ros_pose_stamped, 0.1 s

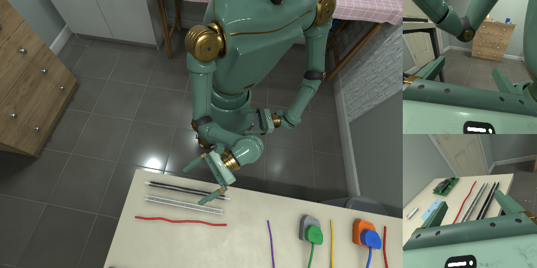R 512 -446 904, 10 -95 -30, -98 -4 -21, 110. L 320 -108 744, -38 -92 -7, -91 39 -14, 110. Camera 606 -473 1515, -37 18 -91, 41 91 1
right_pose: {position: {x: 0.5116, y: -0.4459, z: 0.9042}, orientation: {x: 0.534, y: -0.602, z: 0.482, w: 0.345}}
right_gripper: {position: 0.1100}
left_pose: {position: {x: 0.3198, y: -0.1080, z: 0.7441}, orientation: {x: 0.360, y: -0.635, z: 0.418, w: 0.540}}
left_gripper: {position: 0.1100}

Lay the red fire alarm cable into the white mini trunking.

right_pose: {position: {x: 0.5274, y: -0.4703, z: 0.9027}, orientation: {x: 0.520, y: -0.651, z: 0.427, w: 0.351}}
right_gripper: {position: 0.0900}
left_pose: {position: {x: 0.3197, y: -0.1082, z: 0.7441}, orientation: {x: 0.360, y: -0.636, z: 0.418, w: 0.540}}
